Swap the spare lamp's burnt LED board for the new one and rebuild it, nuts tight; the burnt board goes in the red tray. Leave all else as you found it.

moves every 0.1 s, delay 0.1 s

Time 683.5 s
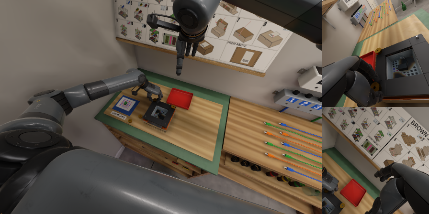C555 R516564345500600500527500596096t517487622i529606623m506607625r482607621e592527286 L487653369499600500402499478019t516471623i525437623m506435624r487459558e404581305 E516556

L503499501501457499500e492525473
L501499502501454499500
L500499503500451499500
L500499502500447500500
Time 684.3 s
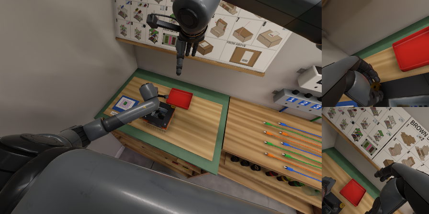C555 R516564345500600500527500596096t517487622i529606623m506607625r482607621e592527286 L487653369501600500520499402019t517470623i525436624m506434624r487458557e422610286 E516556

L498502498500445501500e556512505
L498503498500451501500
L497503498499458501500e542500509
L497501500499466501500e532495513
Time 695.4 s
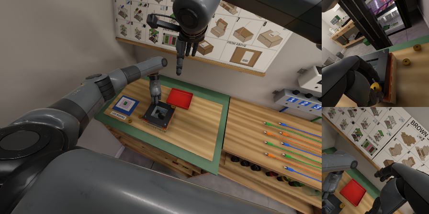C555 R516564345500600500527500596096t517487622i529606623m506607625r482607621e592527286 L485652369500600500480500598019t517471623i525436624m506434623r487460564e442577323 E516556

L502498497500455500500t501486496m500507498r500500497
L503498496500446500500i500504499m500507498r500500497
L504498497500444499500i500503499r500500497
L504499497500444499500t501485496m500507498e447503474
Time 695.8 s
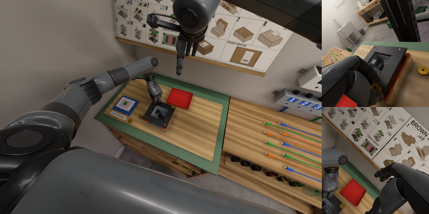C555 R516564345500600500527500596096t517487622i529606623m506607625r482607621e593527286 L486652369499600500424499565018t517471623i525437623m506435624r487460560e421580316 E516556

R502500499 L505499498500445500500r500499498
L504500499500448500500
L503500500501452500500
L502501501501457499500r500499499
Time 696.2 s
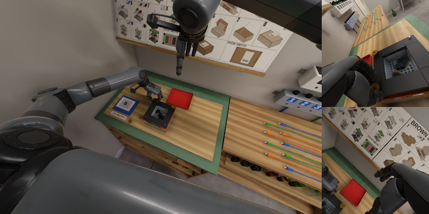C555 R516564345499600500527500596096t517487622i529606623m506607625r482607621e592527286 L486652369498600499401498489018t517471623i525438623m506435624r487459558e404579306 E516556

L501501502501459499500
L500500503501457500500e496528475
L500500503501454500500
L499500503501450500500
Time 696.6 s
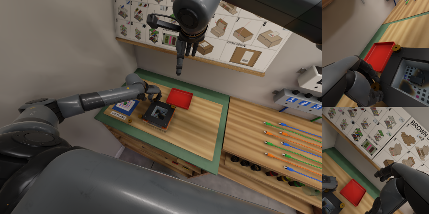C555 R516564345499600500527500596096t517487622i529606623m506607625r482607621e592527286 L487652369500600499427499432018t517471623i525437623m506435624r487458557e401589296 E516556

L499500503501446501500
L499501502501444501500
L499501501501443501500
L499502500500443501500e553525500
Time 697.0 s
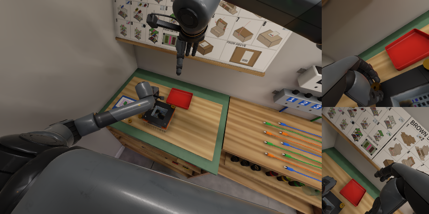C555 R516564345500600500527500596096t517487622i529606623m506607625r482607621e592527286 L487652369501600500500500400018t517470623i525437623m506434624r487458557e417607289 E516556

L498503499500445501500
L497503498500452502500i500504499m500509496r500499499
L497504497499459501500
L497504498499466501500
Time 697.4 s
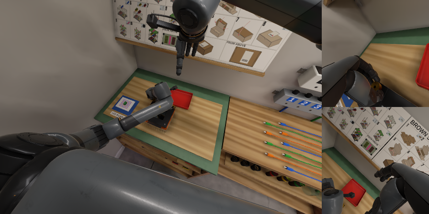C555 R516564345499600500527500596096t517487622i529606623m506607625r482607621e592527286 L486652369501600501570500429018t518470623i525436623m506434624r486457556e439612290 E516556

R498499499 L497503498499471501500e528497508
L497501500499475501500
L497500502499479500500
L497500501499487500500
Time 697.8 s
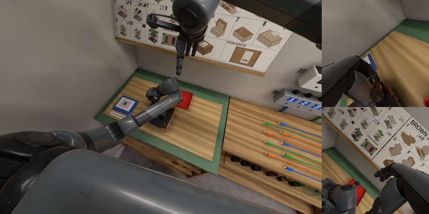C555 R516564345499600500527500596096t517487622i529606623m506607625r482607621e592527286 L486652370500600501594501465018t519470623i525436623m506435623r486457556e451610294 E516556

Lt498486496m500507498
hold
hold
L498499500
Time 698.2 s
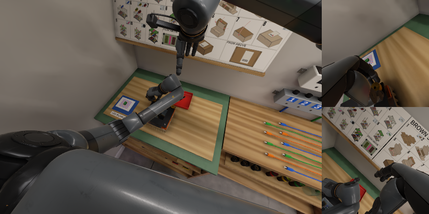C555 R516564345499600500527500596096t517487622i529606623m506607625r482607621e592526286 L486652370500600501596500472018t518471623i525437623m506435624r486457556e452610294 E516556

L498497500
L497496500
L497495500
L498496500t500487496i500502500
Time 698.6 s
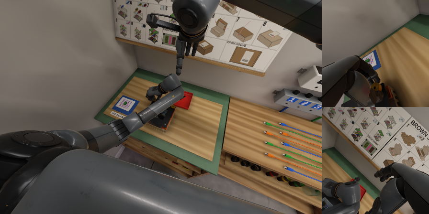C555 R516564345499600500527500596096t517487622i529606623m506607625r482607621e592527286 L486651370500600500596500472018t517471623i525437623m506435624r486457556e452610294 E516556

Lt500486496m500509497
Lt500492498i500501500m500507497
hold
hold
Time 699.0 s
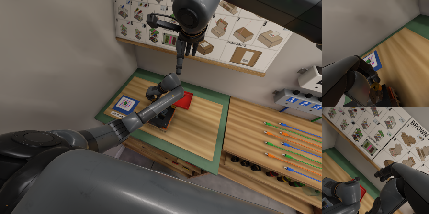C555 R516564345500600500527500596096t517487622i529606623m506607625r482607621e592527286 L486650370500600500596500472019t516470623i525436624m506434624r486457556e453610294 E516556

R501500500
L500498500
L499491500500502500500t500493498i500501500e506503494
L496485500500506499500i501500500m500506498e503505491
